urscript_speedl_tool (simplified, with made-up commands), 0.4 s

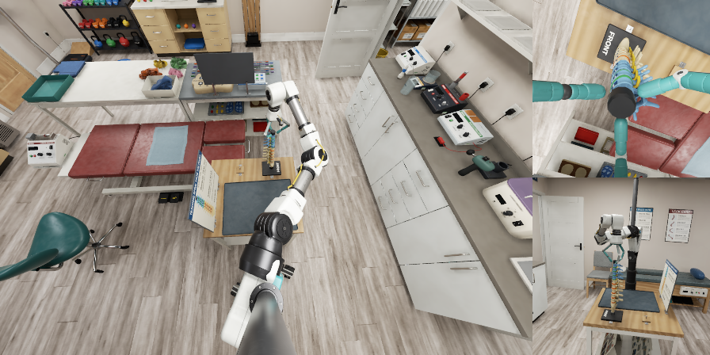R 39 834 738, 0 100 0, -100 0 6, 39, tips 0 -25 167, 23 13 168, -22 13 168. Base. Head -69 61. Camera 2030, 0 88 47, 100 0 0

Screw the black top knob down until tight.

speedl(in_tool([-0.002, -0.001, 0.002, -0.01, 0.01, -2.06]), a=5)
rq_move(199)
set_thumb([0.000, 0.000, 0.000])
set_index([0.000, 0.000, 0.000])
set_middle([0.000, 0.000, 0.000])
set_base([0.000, 0.000, 0.000])
set_head([0.00, 0.00])
